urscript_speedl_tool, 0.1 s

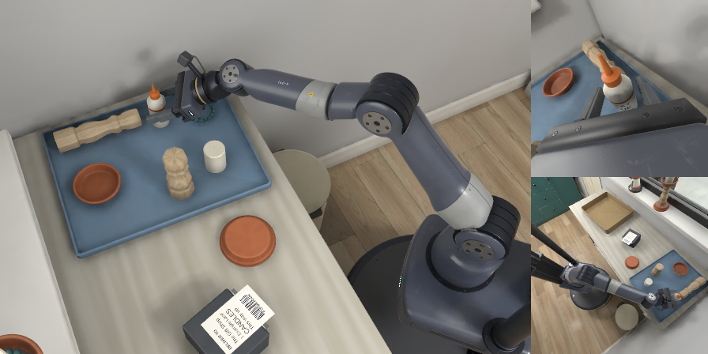R -236 1018 807, -88 47 1, 2 1 100, 60. Base. Camera 1080, 2 85 52, 100 -2 0

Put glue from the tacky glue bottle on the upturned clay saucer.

speedl(in_tool([0.001, -0.003, 0.012, 0.00, 0.00, 0.00]), a=5)
rq_move(116)
set_base([0.000, 0.000, 0.00])
